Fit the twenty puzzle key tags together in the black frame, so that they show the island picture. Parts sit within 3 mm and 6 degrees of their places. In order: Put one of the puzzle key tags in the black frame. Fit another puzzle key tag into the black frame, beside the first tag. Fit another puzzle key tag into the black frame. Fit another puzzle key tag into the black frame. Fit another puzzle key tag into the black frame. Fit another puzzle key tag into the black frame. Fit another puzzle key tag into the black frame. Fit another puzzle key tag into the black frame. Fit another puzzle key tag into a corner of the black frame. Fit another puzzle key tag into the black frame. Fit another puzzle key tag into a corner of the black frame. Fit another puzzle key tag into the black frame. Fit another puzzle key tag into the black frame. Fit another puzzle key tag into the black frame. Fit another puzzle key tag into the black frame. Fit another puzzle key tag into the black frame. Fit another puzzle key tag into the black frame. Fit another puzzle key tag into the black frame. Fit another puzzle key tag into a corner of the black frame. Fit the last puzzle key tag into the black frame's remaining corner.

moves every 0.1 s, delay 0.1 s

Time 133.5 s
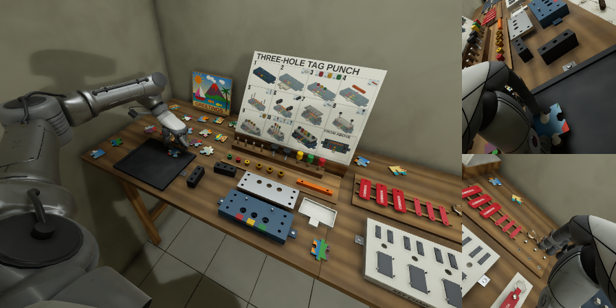C542 R645583271500600500534500594104t509490633i525612635m507613635r489613631e633515162 L449630400497599490409501541021t515476622i518426624m507451568r489454561e398561341 E528542

Lt500501500i500499500
hold
Lt500502500i500498500
Lt499503500i499495500m500501503r500501503
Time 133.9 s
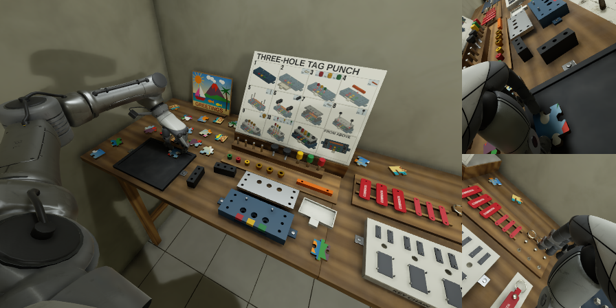C542 R645583271500600500534500594104t509490633i525612635m507613635r489613631e633515162 L450631400497599490409501541022t515476622i518425624m507451568r489454561e398561341 E528542

Lm500501506r500501506
Lt500501500m500500506r500501506
Lt500499500i500500499m500500507r500501506
L500496499m500501506r500501504
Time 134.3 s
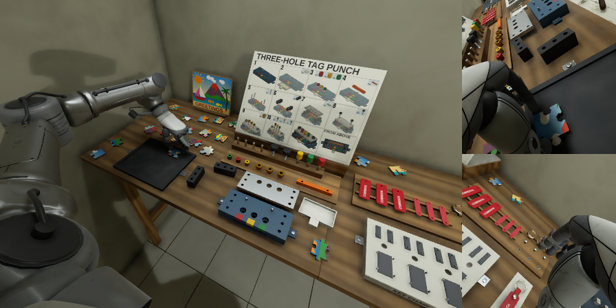C542 R645583271500600500534500594104t509490633i525612635m507613635r489613631e633515162 L449631400497599490409501541026t515479622i517421624m507452572r489455565e398561341 E528542

L500492499t500501500i500498500m500501505r500501503
L499486499t499504500i499496500
L499481499
L499482499i500498500r500500501
